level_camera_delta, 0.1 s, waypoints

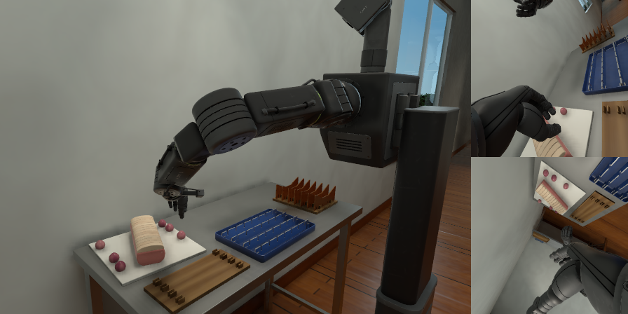R -34 95 1187, -71 -56 -43, -28 78 -56, 81, tips 13 -10 103, 18 89 104, 3 90 105, -11 90 102, -24 88 86. L -154 377 884, -1 97 26, 3 26 -97, 16, tips 13 -25 105, 18 -54 105, 4 -54 105, -11 -54 102, -24 -55 92. Base. Camera 572, 0 23 97, 100 -2 0

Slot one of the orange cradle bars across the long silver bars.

R550560630413538475500t500500500i500500500r500500500l500500500 L500500500500498499501t500501500i500500500m500500500r500500500l500501500 B500500500
